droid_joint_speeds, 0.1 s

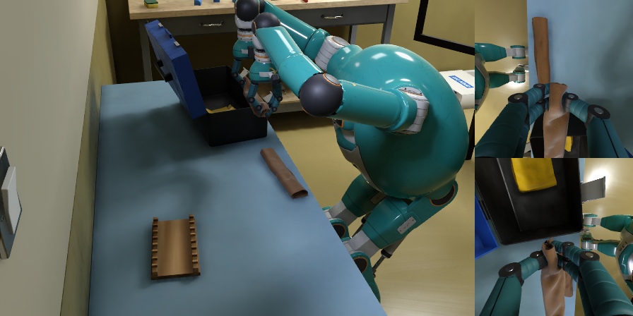R joints 137 70 -71 113 119 -101 -103, 419 -138 205, -2 0 -100, -100 0 2, 0, tips 0 -11 145, 12 3 147, -12 3 147. L joints 136 55 -66 106 -64 103 87, 417 54 203, -2 0 -100, 100 0 -2, 0, tips 0 12 145, 12 -3 147, -12 -2 146. Torso joints 336. Base. Camera 780 1262 788, -19 -84 -51, -97 23 0

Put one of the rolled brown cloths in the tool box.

[0.01, 0.00, 0.00, 0.01, 0.01, 0.00, 0.01, 1.00, 0.000, 0.000, 0.000, 0.000, 0.000, 0.000, 0.000, 0.000, 0.000, 0.01, 0.01, 0.00, 0.02, 0.01, 0.00, 0.01, 1.00, 0.000, 0.000, 0.000, 0.000, 0.000, 0.000, 0.000, 0.000, 0.000, 0.000, -0.015, -0.042, 0.00]
